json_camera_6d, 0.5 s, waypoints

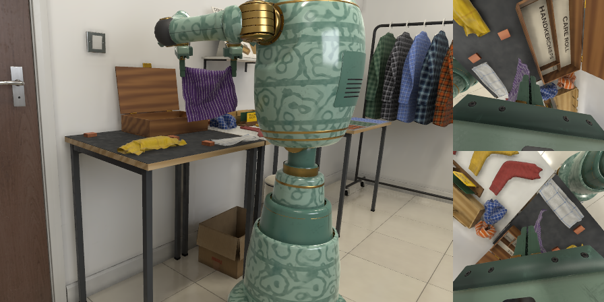R 31 -343 1568, 0 91 42, 25 40 -88, 2. L -190 -333 1520, -1 90 43, -24 -42 88, 2. Base. Camera 1094, 4 -97 -22
{"right": {"position": [0.031, -0.343, 1.568], "rotation": [0.968, -0.105, 0.227, 0.250, 0.403, -0.880], "gripper": 0.002}, "left": {"position": [-0.190, -0.333, 1.520], "rotation": [-0.971, 0.089, -0.223, -0.240, -0.418, 0.876], "gripper": 0.002}, "base": [0.000, 0.000, 0.000]}

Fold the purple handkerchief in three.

{"right": {"position": [0.020, -0.329, 1.578], "rotation": [0.888, 0.101, 0.449, 0.396, 0.328, -0.857], "gripper": 0.003}, "left": {"position": [-0.169, -0.352, 1.514], "rotation": [-0.926, 0.137, -0.353, -0.378, -0.395, 0.837], "gripper": 0.003}, "base": [0.000, 0.000, 0.000]}
